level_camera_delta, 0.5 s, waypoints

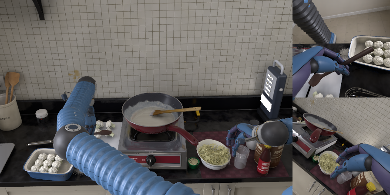R 316 855 970, -29 94 17, -12 -21 97, 35, tips 15 17 144, 23 66 142, 6 67 142, -11 67 137. L -335 937 1175, -44 89 3, -54 -30 79, 0, tips 14 -36 145, 23 -47 142, 6 -43 142, -11 -50 137. Camera 1049, -1 53 85, 100 3 0

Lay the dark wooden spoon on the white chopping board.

R500500500500500500501t500500500i500501500m500500500r500500500 L512542529504518495500t501485498i497512494m500504498r500502499
